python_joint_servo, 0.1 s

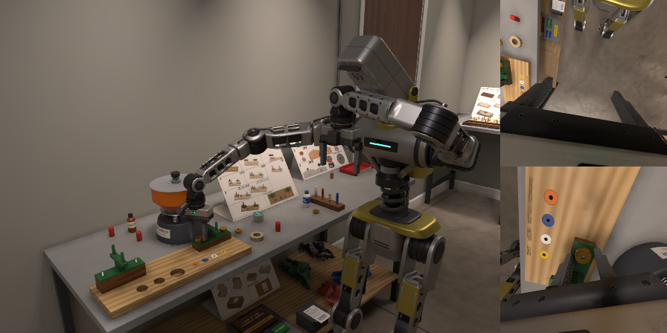R joints 82 51 -109 50 103 -68 148, 516 -472 80, 0 0 -100, 49 -87 0, 39. L joints 116 9 -80 106 -61 95 -79, 276 -38 392, 0 0 -100, 0 100 0, 110. Torso joints 478. Base. Camera 1245 637 773, -63 -71 -31, -74 67 -3
right.servo_j([1.427, 0.884, -1.902, 0.869, 1.798, -1.180, 2.588])
right.gripper.move(0.039)
left.servo_j([2.025, 0.148, -1.395, 1.853, -1.069, 1.660, -1.371])
left.gripper.move(0.110)
torso.move(0.478)
base.move(0.000, 0.000, 0.000)

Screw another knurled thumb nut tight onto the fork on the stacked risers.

right.servo_j([1.503, 0.939, -1.895, 0.968, 1.761, -1.241, 2.620])
left.servo_j([2.026, 0.149, -1.395, 1.854, -1.069, 1.659, -1.370])
